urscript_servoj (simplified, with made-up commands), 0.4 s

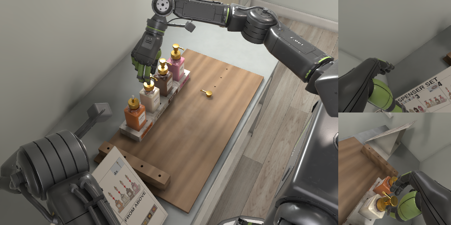R joints 93 30 -83 55 123 -81 -71, 588 -140 202, 6 5 -100, -8 100 4, 31, tips 15 24 125, 24 70 125, 6 70 125, -10 40 64, -22 39 58. L joints -12 125 36 95 112 -70 25, 467 355 411, 0 0 -100, -100 0 0, 96, tips 15 12 123, 21 -106 124, 4 -106 125, -13 -107 122, -28 -104 102. Torso joints 440. Base. Camera 158 455 920, 32 -54 -78, -86 -51 -1
right: servoj([1.6202, 0.5164, -1.4560, 0.9546, 2.1518, -1.4074, -1.2440])
right: rq_move(173)
right: set_thumb([0.015, 0.024, 0.125])
right: set_index([0.024, 0.070, 0.125])
right: set_middle([0.006, 0.070, 0.125])
right: set_ring([-0.010, 0.040, 0.064])
right: set_little([-0.022, 0.039, 0.058])
left: servoj([-0.2157, 2.1858, 0.6249, 1.6512, 1.9516, -1.2294, 0.4426])
left: rq_move(0)
left: set_thumb([0.015, 0.012, 0.123])
left: set_index([0.021, -0.106, 0.124])
left: set_middle([0.004, -0.106, 0.125])
left: set_ring([-0.013, -0.107, 0.122])
left: set_little([-0.028, -0.104, 0.102])
set_torso([0.440])
set_base([0.000, 0.000, 0.0000])

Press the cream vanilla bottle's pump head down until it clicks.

right: servoj([1.6504, 0.4660, -1.4538, 0.8565, 2.1527, -1.4777, -1.2509])
right: rq_move(199)
right: set_thumb([0.015, 0.030, 0.125])
right: set_index([0.024, 0.066, 0.125])
right: set_middle([0.006, 0.064, 0.125])
right: set_ring([-0.010, 0.040, 0.066])
right: set_little([-0.021, 0.039, 0.060])
set_base([0.000, 0.000, 0.0002])
